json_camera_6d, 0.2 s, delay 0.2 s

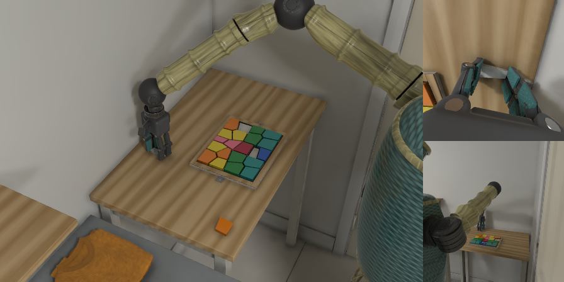R -177 25 1711, 1 75 66, -71 -46 53, 51. Base. Camera 1173, -1 -75 -66
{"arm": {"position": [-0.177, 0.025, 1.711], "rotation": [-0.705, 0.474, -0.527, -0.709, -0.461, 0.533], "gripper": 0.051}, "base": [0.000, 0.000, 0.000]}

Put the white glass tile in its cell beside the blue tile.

{"arm": {"position": [-0.176, 0.014, 1.702], "rotation": [-0.705, 0.474, -0.528, -0.709, -0.462, 0.532], "gripper": 0.049}, "base": [0.000, 0.000, 0.000]}
